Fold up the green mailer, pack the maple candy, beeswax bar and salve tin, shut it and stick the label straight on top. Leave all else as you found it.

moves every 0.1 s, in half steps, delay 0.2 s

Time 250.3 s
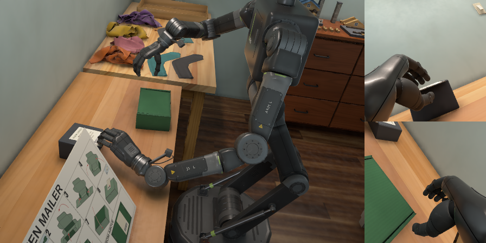C532 R482658589494600497410493457064t514507624i521586625m504587625r487587622l472588610e549626667 L459676487428538558541591491024t515473624i521434625m504434625r488433622l473431609e572651463

L494498502
hold
hold
hold
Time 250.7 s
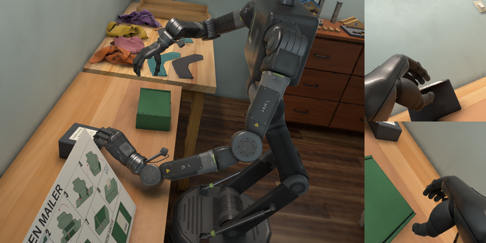C532 R482658589494600497410493457064t514507624i521586625m504587625r487587622l472588610e549626667 L456676488428538558541591491024t515473624i521434625m504434625r488433622l473431609e568650464

hold
hold
L502500499
hold
L502498499
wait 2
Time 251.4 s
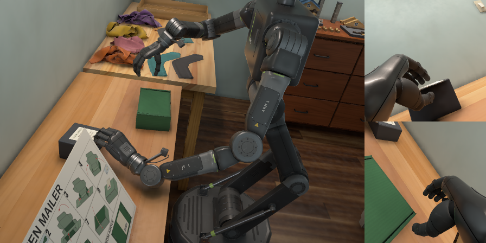C532 R482658589494600497410493457064t514507624i521586625m504587625r487587622l472588610e549626667 L456677488428539558541591491024t515473624i521434625m504434625r488433622l473431609e568650464

hold
Lt500496500i500505500m500505500r500505500l500505500
hold
Lt500496500i500505500m500505500r500505500l500505500
Lt500496500i500505500m500505500r500505500l500505500
Li500505500m500505500r500505500l500505500
Lt500497500i500505500m500505500r500505500l500505500
